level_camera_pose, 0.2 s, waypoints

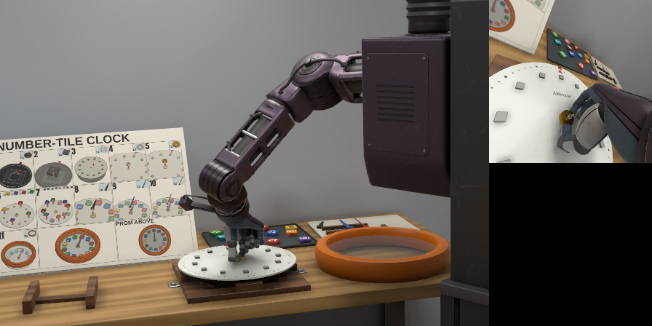R -29 459 1532, 0 100 0, 39 1 92, 11, tips 14 22 90, 15 54 91, 6 36 62, -8 34 55, -18 32 50. Base. Camera 1276, -1 17 99, 100 4 0
R493615633500600500539501592011t500500500i500500500m500500500r500500500l500500500 B500500500

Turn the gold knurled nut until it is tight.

R493615633501600500561500579000t501511496i502490495m500500497r500500498l500500498
